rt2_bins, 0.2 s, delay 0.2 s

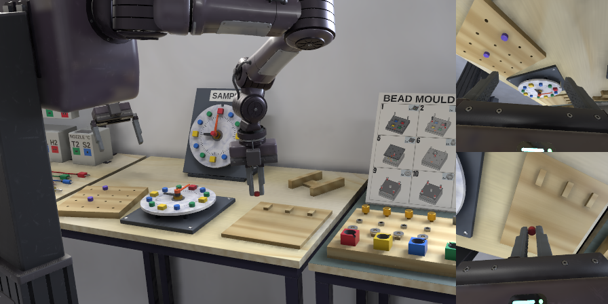R 413 -135 93, 4 1 -100, 70 -71 2, 13. L 369 379 144, -14 -53 -84, 97 -26 0, 110. Base. Camera -530 -1083 571, 65 71 -27, 73 -68 -7

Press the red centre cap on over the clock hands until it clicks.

0 122 148 132 123 124 198 254 128 128 128 128 128 128 1 128 128 128
